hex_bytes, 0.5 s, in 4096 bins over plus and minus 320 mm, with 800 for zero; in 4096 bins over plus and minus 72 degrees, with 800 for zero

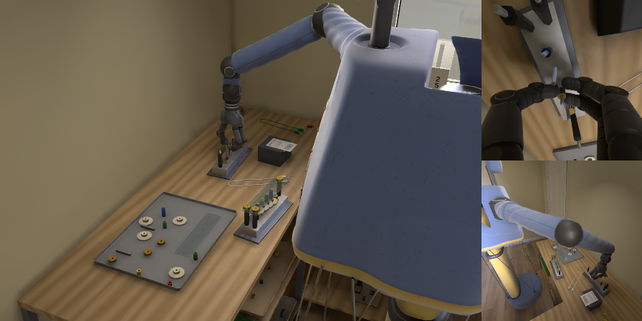R -35 1053 1923, -2 100 -7, 73 -4 -69, 3, tips 0 -15 158, 15 8 159, -15 13 160. Base. Camera 1127, 0 50 87, 100 -1 0

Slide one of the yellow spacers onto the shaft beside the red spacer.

80D7F98A9800800800FFF800800800800800800800800800800800800
